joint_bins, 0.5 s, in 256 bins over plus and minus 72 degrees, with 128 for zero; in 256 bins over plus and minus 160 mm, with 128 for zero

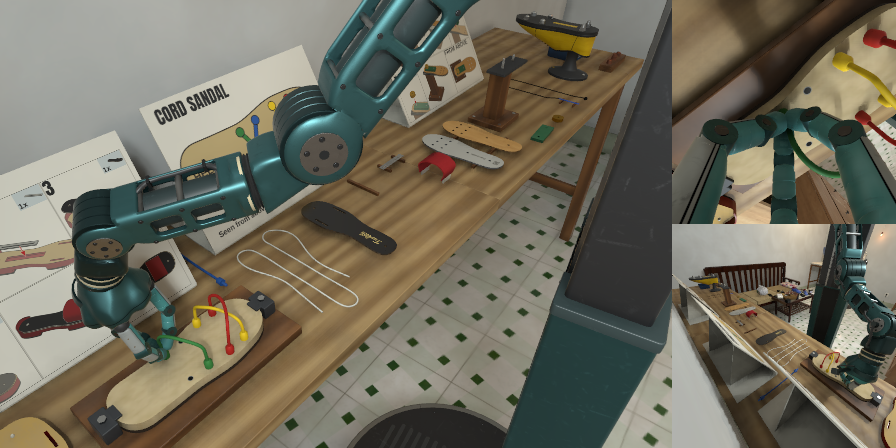R joints -44 29 50 -15 -60 -150, 409 292 64, -25 -16 -96, -91 -29 28, 0, tips 0 -6 151, 8 5 153, -8 5 153. Torso joints 833. Base. Camera -73 564 669, 42 -67 -62, -85 -52 -1

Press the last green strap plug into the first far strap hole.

128 124 142 129 119 125 0 128 128 128 128 128 128 128 128 128 128 128 128 128
